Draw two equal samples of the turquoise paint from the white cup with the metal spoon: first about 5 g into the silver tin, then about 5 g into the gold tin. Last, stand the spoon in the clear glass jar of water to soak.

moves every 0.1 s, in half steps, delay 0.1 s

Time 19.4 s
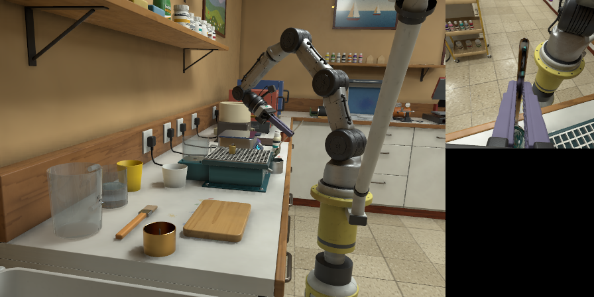C511 R563547561572556458450500414008e557469544

hold
hold
hold
hold
hold
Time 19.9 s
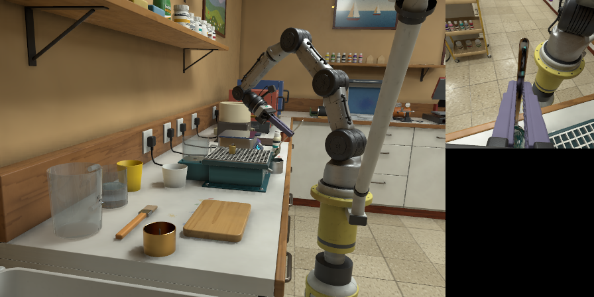C511 R563547561572556458450500414008e557469544

hold
hold
hold
hold
hold
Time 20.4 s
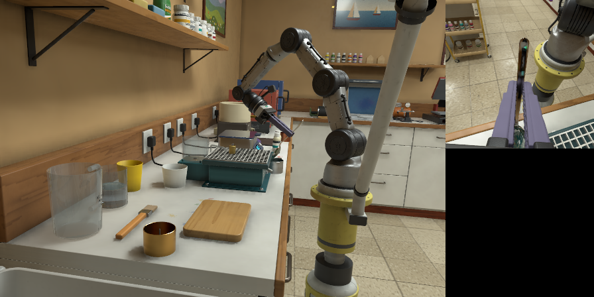C511 R563547561572556458450500414008e557469544

hold
hold
hold
hold
hold
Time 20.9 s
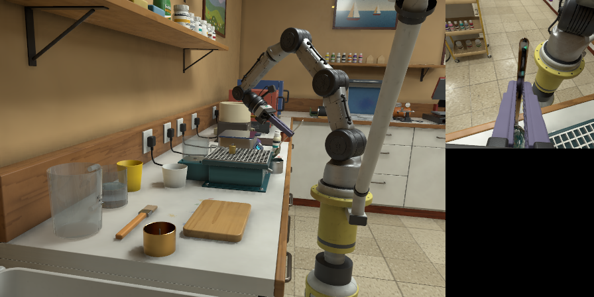C511 R563547561572556458450500414008e557469544

hold
R501490498499502502500
R500478494501502504500
R494460484504504507500
R490446468507506512500
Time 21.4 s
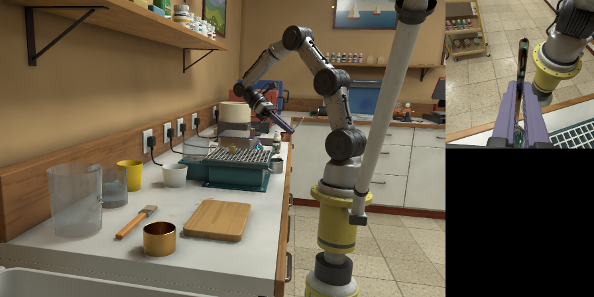C511 R563544560570558457449499414008e558467542

R476440442510510515500
R462444419510512515500
R446460407510514515500
R437476404508516515500
R424488405507518512500
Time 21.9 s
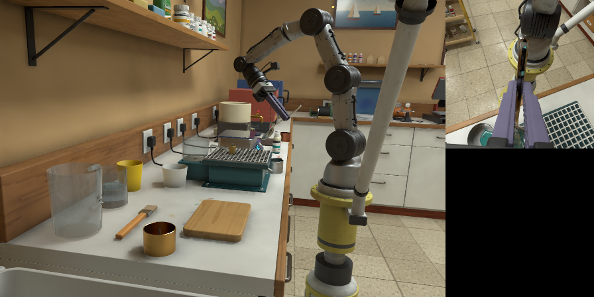C511 R553530541557571458441500420008e568458526

R415498407508518510500
R409506415508516510500
R403510422506516508500
R396512431504518507500
R392516438504518507500
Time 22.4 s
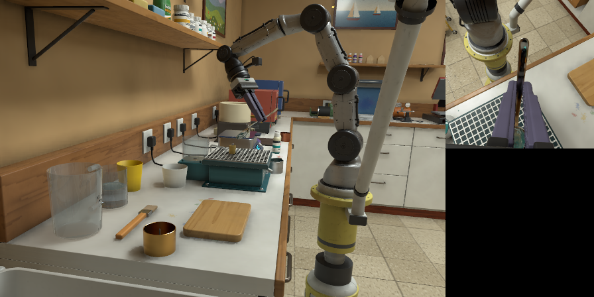C511 R529531518545578456430500429008e565456517

R388518447505518505500
R385520457503516505500
R383524464503516505500
R380528470503516503500
R383530479501516502500
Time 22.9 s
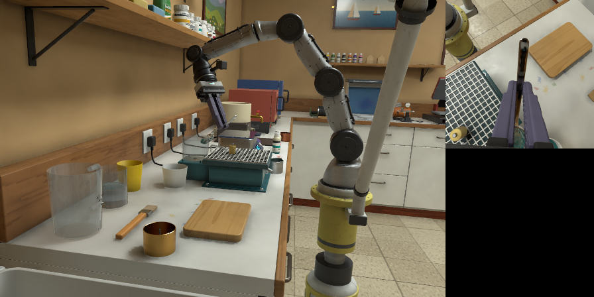C511 R499535506535582454420500440008e548463517

R395536484501516502500
R416542490501514502500
R439544494501510502500
R461536498500508500500
R480524499500506500500
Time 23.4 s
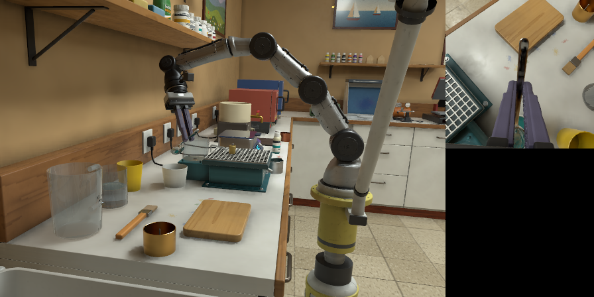C511 R477545503528583452414500449008e529476518

R492512500
hold
hold
hold
hold
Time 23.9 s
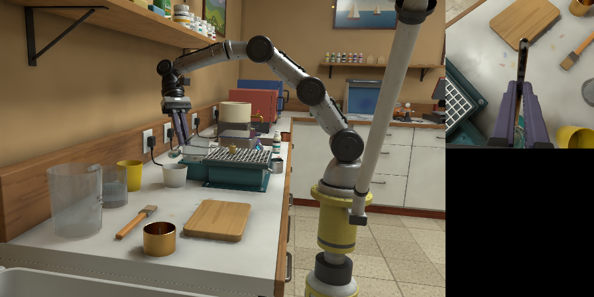C511 R475547502527583451413500451008e527478518

hold
R499508502498500499500
R499516502496500499500
R499530504495500497500
R496542507493500496500
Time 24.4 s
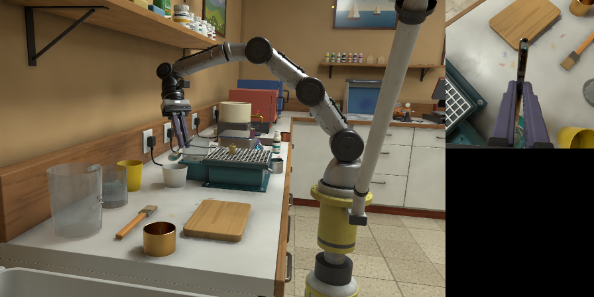C511 R475550503528582449413499451008e527479519

R495548509495500497500
R496546507497500497500
R497540505
R497532505
R499522504501500502500
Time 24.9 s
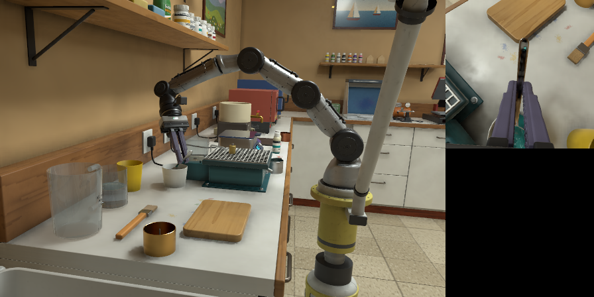C511 R474562505530579446413500451008e521486522

R501514502
R500506500
R500502500502500501500
R501502496507500504500
R504504493516500509500
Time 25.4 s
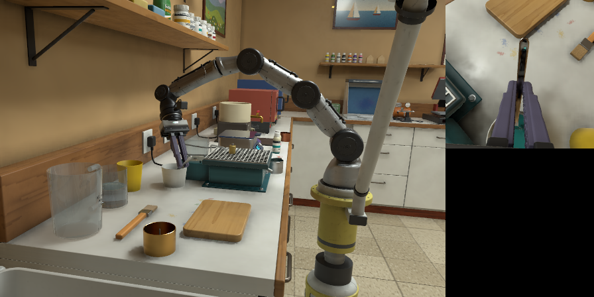C511 R474564505529580447413499451009e521487522

R509510484542500522500
R512518478567500537500
R510514484576500541500
R504506493568500539500
R497496497541500525500
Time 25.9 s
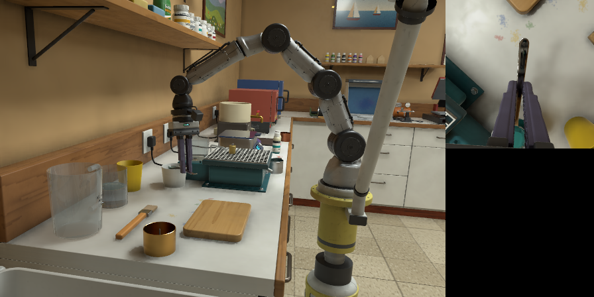C511 R477568501505600494413501451009e536472507

R496490499
R500492500500500500500
hold
hold
hold
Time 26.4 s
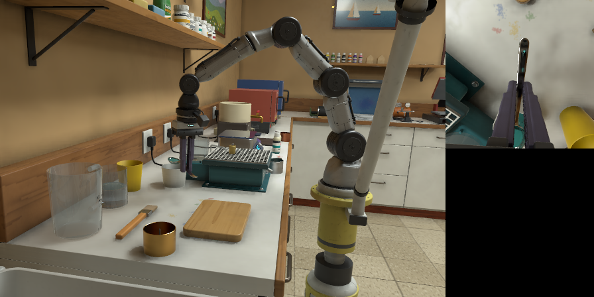C511 R476566501497600505413500451008e541468502

hold
hold
hold
hold
hold
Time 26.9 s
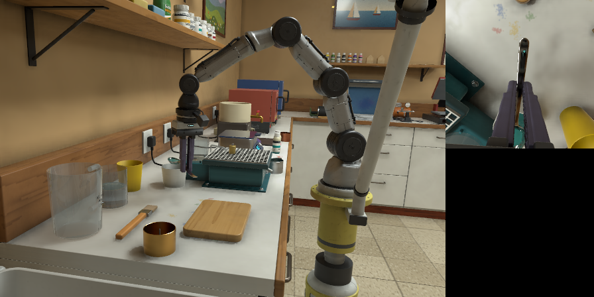C511 R476566501497600505413500451009e541468502

hold
hold
hold
hold
hold
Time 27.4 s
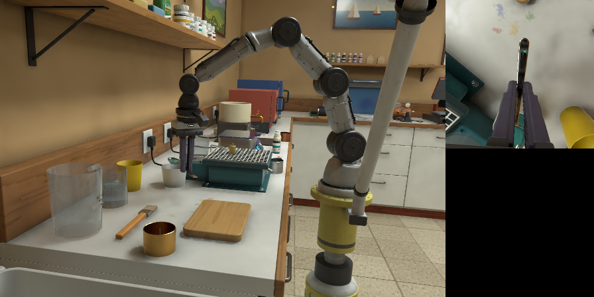C511 R476566501497600505413500451009e541468502

hold
hold
hold
hold
hold
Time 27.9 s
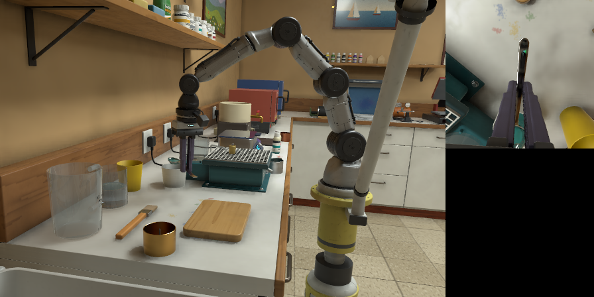C511 R476566501497600505413500451009e541468502

hold
hold
hold
hold
hold
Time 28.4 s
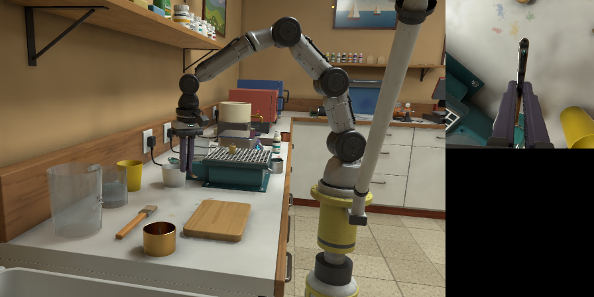C511 R476566501497600505413500451009e541468502

hold
hold
hold
hold
hold
